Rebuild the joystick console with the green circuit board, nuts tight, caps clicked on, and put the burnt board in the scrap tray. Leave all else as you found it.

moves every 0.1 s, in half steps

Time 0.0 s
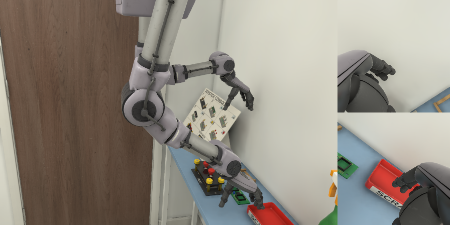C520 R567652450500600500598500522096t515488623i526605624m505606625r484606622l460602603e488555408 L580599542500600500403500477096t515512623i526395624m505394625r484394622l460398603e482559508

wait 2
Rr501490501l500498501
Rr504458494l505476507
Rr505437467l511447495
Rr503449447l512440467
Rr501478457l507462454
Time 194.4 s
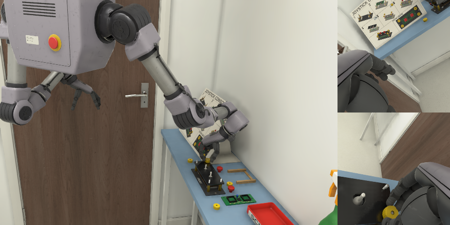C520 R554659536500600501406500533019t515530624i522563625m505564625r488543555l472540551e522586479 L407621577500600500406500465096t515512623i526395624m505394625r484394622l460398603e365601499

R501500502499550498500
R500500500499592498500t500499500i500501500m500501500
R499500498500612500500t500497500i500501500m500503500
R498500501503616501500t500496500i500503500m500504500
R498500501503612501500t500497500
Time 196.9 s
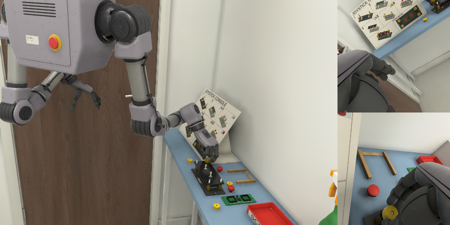C520 R554659537500600499578499438021t515529625i522565625m505565626r489541566l473538559e486600487 L407621578500600500406500465096t515512623i526395624m505394625r484394622l460398603e365601499

R500500500500496500500t500499500i500495500m500499500
R500502500500496500500i500495500m500500499
R498502501501470502500t501508498i500499499m500496498
R498502501501426502500t501515496i500496498m500492497r500500498l500500498
R496502497500400500500i500495498r500500497
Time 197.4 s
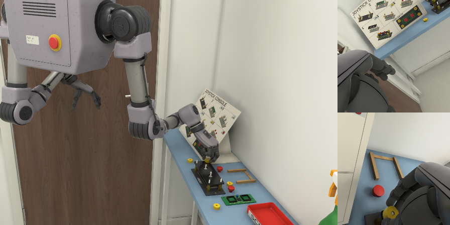C520 R554659537499600499592500462018t515530624i522563625m505564625r489541565l473538559e484601480 L407621578500600500406500465096t515512623i526395624m505394625r484394622l460398603e365601499

R496500497502392499500t501514496i499494498m500492497l500500497
R499500498502388499500t501515496i499493498m500491497r500500497
R498500496502388499500t501517495i499492498m500490497r500500497l500500498
R498500496501388502500t501519493i499491497m500490496l500500498
R501500497501388502500t501520493m500489496r500500497l500500498
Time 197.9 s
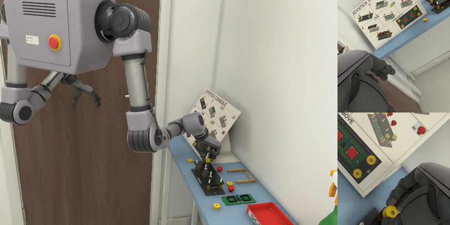C520 R553659537501600499580500560017t516531624i522562625m505563626r489541561l473538555e489599455 L407621578500600500406500465096t515512623i526395624m505394625r484394622l460398603e365601499

R501500497503392501500l500501498
R503500496503394501500r500501497l500501498
R503500496501394502500
R503500496499394503500t500520493r500501498l500501498
R504498498499394503500
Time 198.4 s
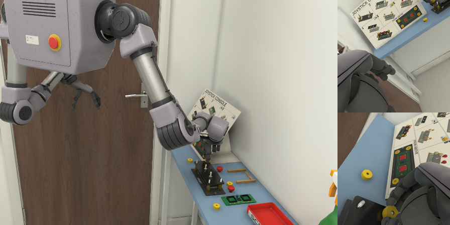C520 R553659536502600500491500600016t516531624i522562625m505563625r488542557l472539552e512589448 L407621578500600500406500465096t515512623i526395624m505394625r484394622l460398603e365601499

R504498498500400504500
R504496498500402504500r500501499l500501499
R504496500499410503500
R504496500499412503500
R504496503498418501500
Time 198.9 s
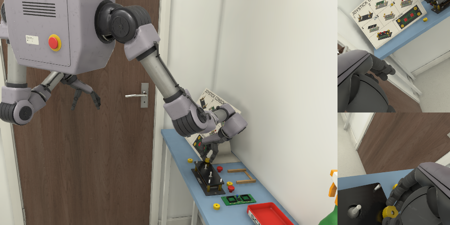C520 R553659536501600502417500556016t515531624i522562625m505563626r488543555l472541551e522587469 L407621578500600500406500465096t515512623i526395624m505394625r484394622l460398603e366601499

R504494503498440501500
R501496502498474501500
R501498502498494501500t501519494m500488494
hold
R501498502
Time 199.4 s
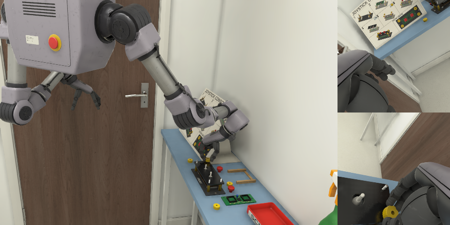C520 R554658536500600501405499532016t514531624i522562625m505563626r488543555l472541551e523586479 L407621578500600500406500465096t515512623i526395624m505394625r484394622l460398603e365601499

R501488502
R501474502
R496472518500510500500
R484482542498528501500
R473498561498544501500
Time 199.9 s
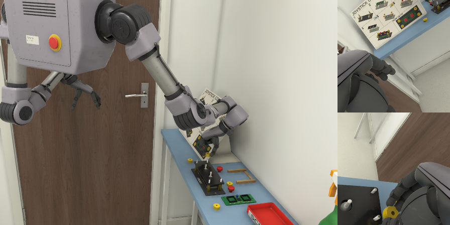C520 R552653540500600500409500541017t514531624i522562625m505563625r488543555l472541551e522587477 L407621577500600500406500465096t515512623i526395624m505394625r484394622l460398603e365601499

R471514569500556500500
R473530566500562500500
R476546558502562499500
R482558543502556499500
R488562524502542499500
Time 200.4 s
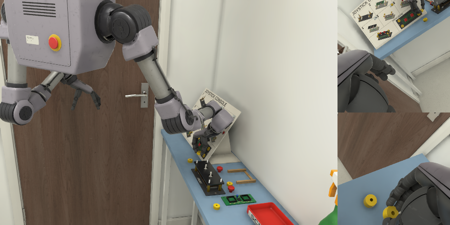C520 R546662557499600500443500582017t514531624i522562625m505563625r488543555l472541551e512593479 L407621578500600500406500465096t515512623i526395624m505394625r484394622l460398603e366601499

R495554512502526499500
R499540503499510498500t503520494i499492498
R502522499
R500508500
hold
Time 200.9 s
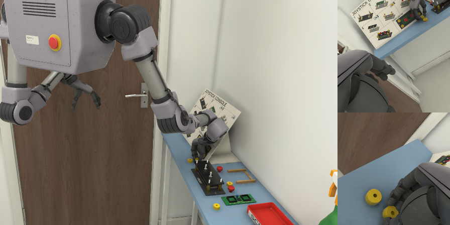C520 R545671558500600500453500588017t515531624i522562625m505563625r488543555l472541551e509594482 L407621578500600500406500465096t515512623i526395624m505394625r484394622l460398603e365601499

hold
Rt502519493
Rt501509498i500496499m500494498
Rt500499500i500501500m500500501
Rm500501500
Ri500501500
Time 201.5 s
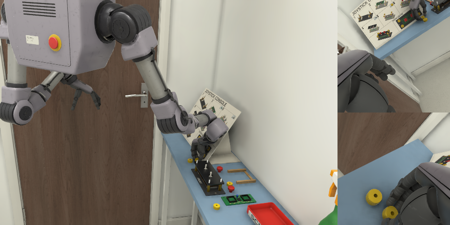C520 R545671558500600500453500588020t515529625i522563625m505564626r488543555l472541551e509594482 L407621578500600500406500465096t515512623i526395624m505394625r484394622l460398603e365601499

Rt500500499i500501500m500501499
Rt500499500i500502500m500501500
Rt500495500i501506500m500505500r500500501l500500501
Rt500494500m500506500r500499505l500499504
Rt500496500m500504500l501497505
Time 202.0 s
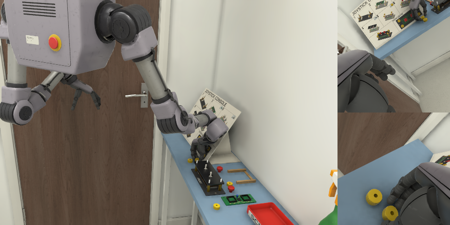C520 R545671558500600500453500588029t515525625i522568625m505569626r488542557l472540552e509594482 L407621578500600500406500465096t515512623i526395624m505394625r484394622l460398603e365601499

Rr500499505l501498506
Rr500499505
Rr500499505l500500503
Rr500499504l500500502
hold
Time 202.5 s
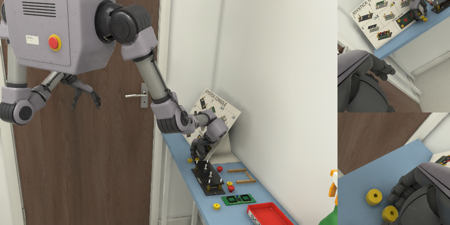C520 R545671558500600500453500588032t515523624i523570625m505570626r489540566l473538559e509594482 L407621578500600500406500465096t515512623i526395624m505394625r484394622l460398603e365601499

hold
R500492500t500497500i500504500m500503500
R500480500t500493500i501507500m500507500
R503460496500516500500t500490500i501510500m500510500
R503438494500538500500t500489500i501511500m500511500
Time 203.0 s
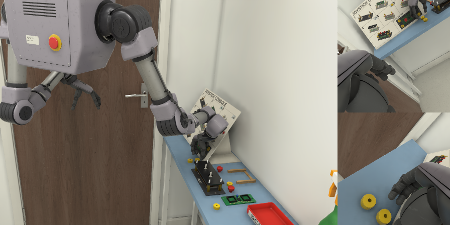C520 R545664558500600500461500592048t515515625i523578625m505579626r489540566l473538559e509594478 L407621578500600500406500465096t515512623i526395624m505394625r484394622l460398603e365601499

R503434480500552500500t500489500i501511500m500511500
R504444469502558499500t500489500i501511500m500511500
R505458457502564499500t500489500i501511500m500511500
R507474449502564499500t500492500
R509486448502564499500
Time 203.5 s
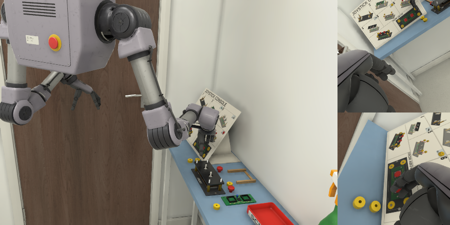C520 R547652548501600501515499599079t515500625i525594626m505594626r489540566l473538559e503596457 L407621577500600500406500465096t515512623i526395624m505394625r484394622l460398603e365601499

R509494448500564500500
R508500446500564500500
R509502448502562499500
R510502445502566499500
R509502444499566498500
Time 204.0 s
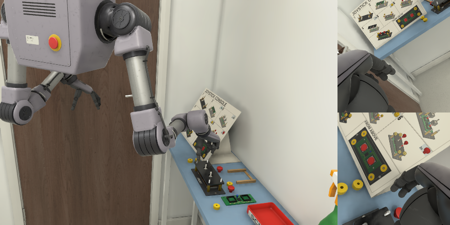C520 R549652533501600501569499572081t515499625i525595626m505595626r489540566l473538559e493596445 L407621578500600500406500465096t515512623i526395624m505394625r484394622l460398603e365601499

R510504441499562498500
R511506438499564498500
R511518438499560498500
R510534441500556500500
R507544458500538500500
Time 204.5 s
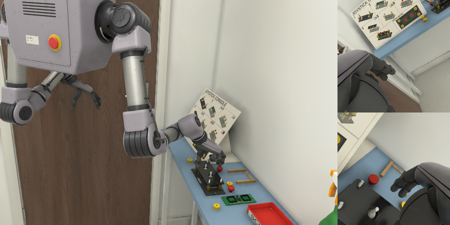C520 R552657517501600501596498526081t515499625i525595626m505595626r489540566l473538559e486596440 L407621578500600500406500465096t515512623i526395624m505394625r484394622l460398603e365601499

R503546480497516499500
R500534496
R498516501
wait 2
Rt500499500
Rt500503500i500497500m500497500
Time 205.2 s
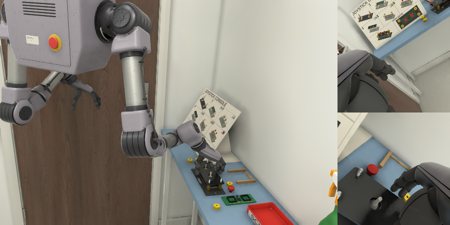C520 R552663516502600500597498523081t515499625i525594626m505595626r489540566l473538559e485597442 L407621578500600500406500465096t515512623i526395624m505394625r484394622l460398603e365601499

R500498500t500504500i500495500m500496500
Rm500496500
Rt500504500i500495500m500495500
Rt500504500i500495500m500495500
Ri500495500m500495500
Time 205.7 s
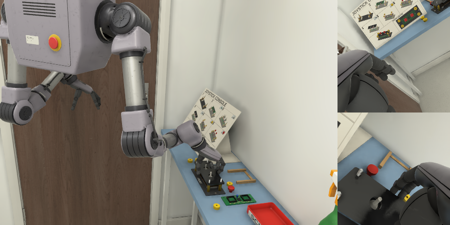C520 R552662516502600500597498523069t515503624i524588625m505588626r489540566l473538559e485597442 L407621578500600500406500465096t515512623i526395624m505394625r484394622l460398603e365601499

Rt500501500i500499500m500500499
Rt501508500i500497500m500497499r500500499l500500499
Rt501515500i500494500m500495499r500500497l500500497
Rt501519499i499492500m500492499
Rt501517500r500500497
Rt501518499i499489500m500490499r500500497l500500498
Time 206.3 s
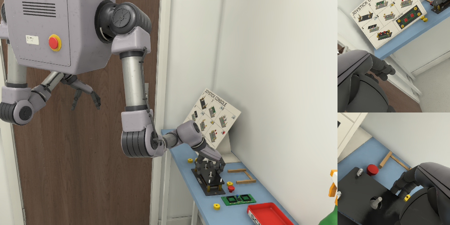C520 R552662516502600500597498523067t515505624i524588625m505588625r489540562l473538556e485597442 L407621578500600500406500465096t515512623i526395624m505394625r484394622l460398603e365601499

Rl500500498
Rr500500497l500500498
Ri499490500l500501498
Rt501519499r500501497l500501498
hold
R500494500r500501498l500501498
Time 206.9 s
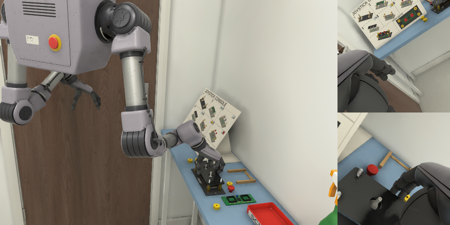C520 R552662516502600500597498523067t515505624i524587626m505587625r488541558l473539553e485597442 L407621578500600500406500465096t515512623i526395624m505394625r484394622l460398603e365601499

R500484500
R502478499
R500476500r500501499l500501499
R500476500
R500476500501500502500
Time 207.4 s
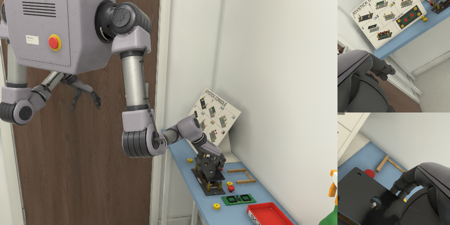C520 R552657516502600500597498523067t515505624i524587626m505587625r488542556l472540551e486596441 L407621578500600500406500465096t515512623i526395624m505394625r484394622l460398603e365601499

R500484500
R500492500
R500498500
hold
hold
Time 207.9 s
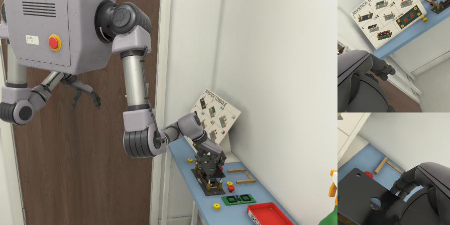C520 R552655516501600500597499523067t515505624i524587626m505587625r488542556l472541551e487595440 L407621578500600500406500465096t515512623i526395624m505394625r484394622l460398603e365601499

R513494504
R532486510
R558484520
R583490529
R598498533
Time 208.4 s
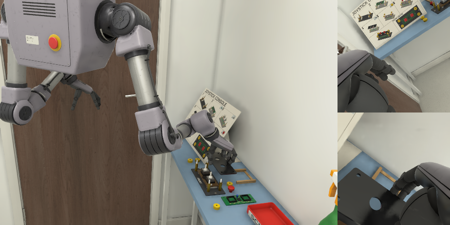C520 R567652521501600501597499523067t515505624i524587626m505587625r488542556l472541551e497594444 L407621578500600500406500465096t515512623i526395624m505394625r484394622l460398603e365601499

R603504534
R593522531
R572548526
R542564516
R517566507
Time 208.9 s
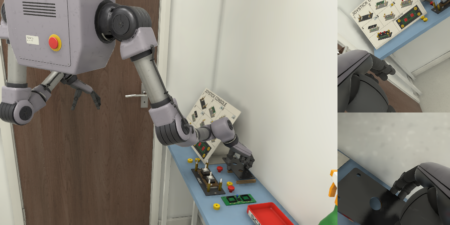C520 R586663528500600500597500523067t515505624i524587626m505587625r488542556l472541551e509594462 L407621578500600500406500465096t515512623i526395624m505394625r484394622l460398603e365601499

R503552501
R500540500
R500524500
R498508501
R497502499
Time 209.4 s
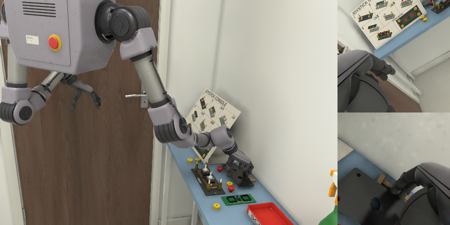C520 R586670528501600501597499523067t515505624i524587626m505587625r488542556l472541551e507595467 L407621578500600500406500465096t515512623i526395624m505394625r484394622l460398603e365601499

R499502498499500498500
hold
R500500500
Rt501518499i499491499m500492499
Rt501509500i500496500m500496500
Rt500499500i500500501m500500501
Ri500501500m500501500
hold
Rt500499500i500501499m500501499
Rt500499500i500502500m500502500
Rt500496500i500504500m500504500
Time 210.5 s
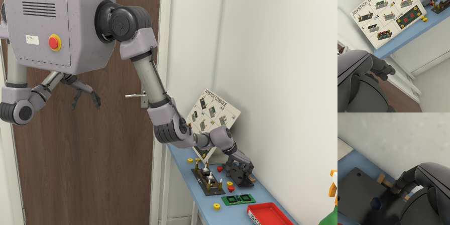C520 R586670528502600500597498523072t514502624i524589625m505589625r488542556l472541551e507595467 L407621578500600500406500465096t515512623i526395624m505394625r484394622l460398603e365601499

hold
Rt500498500m500503500r500499504l500498503
Rt501500500i500501500r500499505l501497505
R500492500t501501500r500499505l501498506
R500478500r500499505l500499505
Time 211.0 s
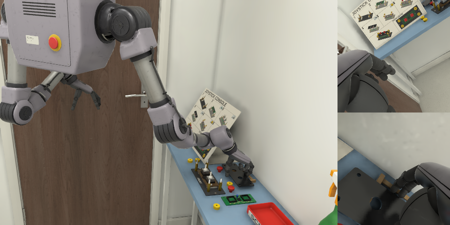C520 R586670528502600500597498523078t515500624i525593625m505593625r488541561l473538555e507595467 L407621578500600500406500465096t515512623i526395624m505394625r484394622l460398603e365601499

R500478500r500499505l500500504
hold
hold
hold
R500496500t500501500i500499500
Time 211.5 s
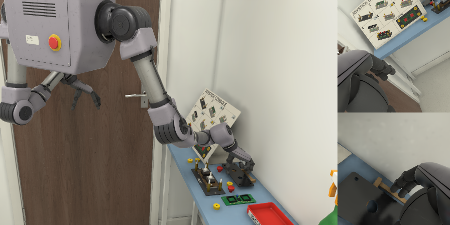C520 R586667528502600500597498523078t515500624i525593625m505593625r489540566l473538559e507595465 L407621578500600500406500465096t515512623i526395624m505394625r484394622l460398603e365601499

R497482499t500505500i500496500m500496500
R495468496t500508500i499492500m500493500
R489460492t500510500i499490500m500490500
R480456488t500511500i499489500m500489500
R468464483t500511500i499489500m500489500
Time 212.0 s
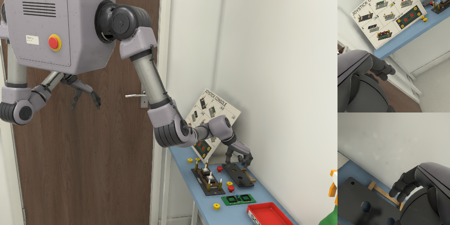C520 R583657526502600500597498523053t515513624i523580625m505581625r489540566l473538559e508594458 L407621578500600500406500465096t515512623i526395624m505394625r484394622l460398603e365601499

R459472476501500502500t500510500i500495500m500490500
R455482474t500503500i500495500m500495500
R451488471t500502500m500497500
R449494472499500503500i500499500
R449498472t500507499i500497500m500496499r500500499l500500499
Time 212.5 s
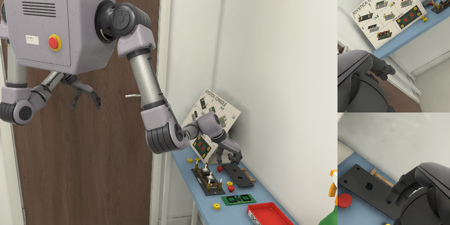C520 R570653518501600500597499523040t515519624i523574625m505573625r489540566l473538559e502593445 L407621578500600500406500465096t515512623i526395624m505394625r484394622l460398603e365601499

R449498472t500502500i500499500m500499500r500500501l500500501
R451498471t500504500i500497500m500498500r500499500l500499500
R452502473t500498500i500501500m500501500r500500501l500500501
R453506475i500501500m500501500
R459512478t500498500
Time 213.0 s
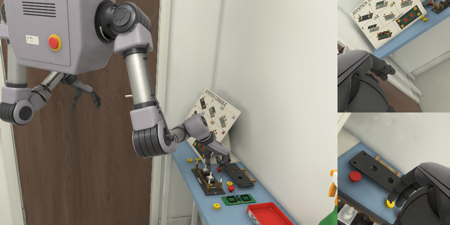C520 R556654511501600500597499523037t515521624i523573625m505572625r489540566l473538560e494592435 L407621578500600500406500465096t515512623i526395624m505394625r484394622l460398603e365601499

R468520483
R484536490
R494546497
R501540502
R500530500
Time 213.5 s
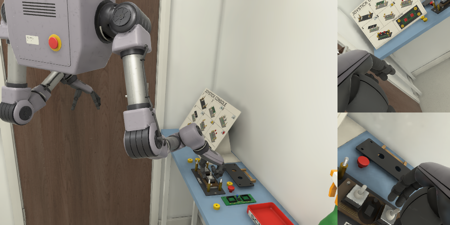C520 R553664509500600500597500523037t515521624i523573625m505573625r489540566l473538560e487593436 L407621578500600500406500465096t515512623i526395624m505394625r484394622l460398603e365601499

R500516500
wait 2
R500500500
Rt500501500i500498500m500499500
Rt500505500i500495500m500496500
hold
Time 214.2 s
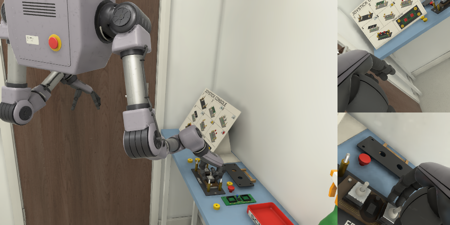C520 R553665509500600500597500523034t515522624i523571625m505571625r489540566l473538560e487594437 L407621578500600500406500465096t515512623i526395624m505394625r484394622l460398603e365601499

Rt500504500i500495500m500496500
Rt500503500i500495500m500496500
Rt500503500i500495500m500496500
Rt500503500i500495500m500496500
Rt500499500i500500499m500498500
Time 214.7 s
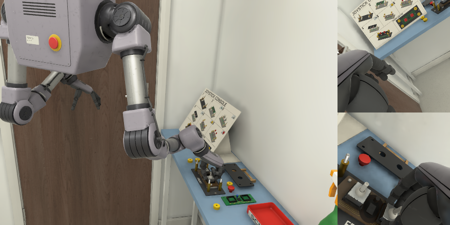C520 R553665509500600500597499523024t515527624i522565626m505565625r489540566l473538560e487594437 L407621578500600500406500465096t515512623i526395624m505394625r484394622l460398603e365601499

Rt500505499i500497499m500498499r500500499l500500499
Rt501511497i500494498m500496498r500500497l500500497
R500498500t501516496i499492498m500494497
R500484500i499492498r500500497l500500497
R502468499i499491498m500493498r500500497l500500498
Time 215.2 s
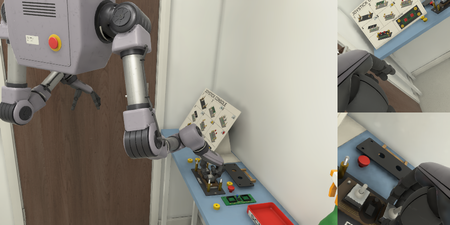C520 R553662509500600501597499523021t515528624i522565625m505565625r489540563l473538556e487594436 L407621578500600500406500465096t515512623i526395624m505394625r484394622l460398603e365601499

R501448493l500500498
R500434482r500500497l500500498
R499436451l500500498
R499450420r500501497l500501498
R499482402
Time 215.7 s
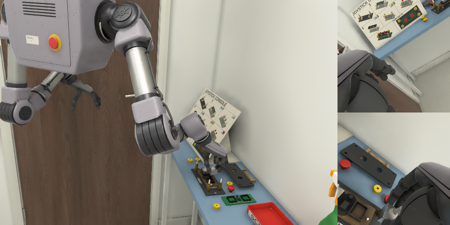C520 R553648496501600500597499523021t515528624i522564625m505565625r488541558l473538553e497581420 L407621578500600500406500465096t515512623i526395624m505394625r484394622l460398603e365601499

R499516402
R497552429r500501498l500501498
R498576456
R498578483
R500564496
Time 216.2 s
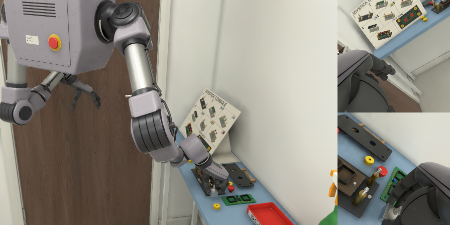C520 R553664483500600500597500523021t515528624i522564625m505565625r488542556l472539551e495575413 L407621578500600500406500465096t515512623i526395624m505394625r484394622l460398603e365601499

R500546500
R500532500
R500516500
hold
hold
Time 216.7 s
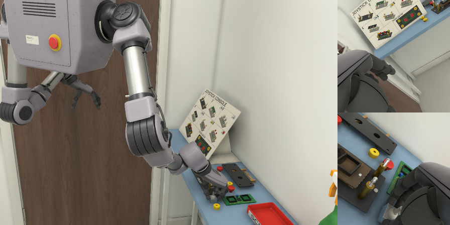C520 R553670483500600500597500523021t515528624i522564625m505565625r488542556l472539551e491580417 L407621578500600500406500465096t515512623i526395624m505394625r484394622l460398603e365601499

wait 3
R499500498
hold
Rt503515496r500501500l500501500
hold
hold
Rt501507498i500496499m500497499
Rt499500500i500499500m500501500r500499500l500499500
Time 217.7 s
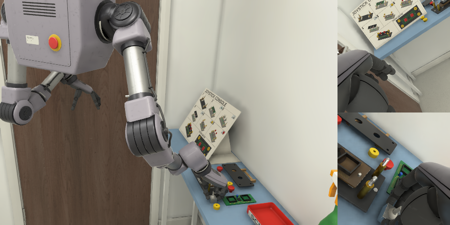C520 R552670482500600500597500523021t516528624i522564626m505564625r488543556l472540551e491580417 L407621578500600500406500465096t515512623i526395624m505394625r484394622l460398603e365601499

Rt499500500i500501500
Rt499500500m500501500
Rt500499500i500501500m500501500
Ri500501500m500501500
Rt500495500i501505500m500505500
Rt500494500i501507500m500506500r500499505l500499504
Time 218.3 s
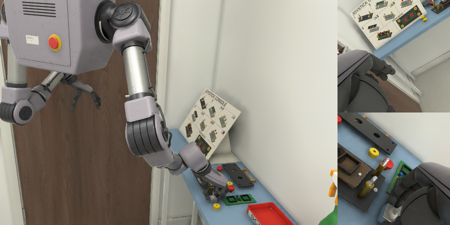C520 R553670482500600500597500523028t515525624i522567626m505568625r488542556l472539551e491580417 L407621578500600500406500465096t515512623i526395624m505394625r484394622l460398603e365601499

Rt500496500r500498506
Rr500498506l500499505
Rm500501500r500499505l500499505
Rr500500504
R500484500
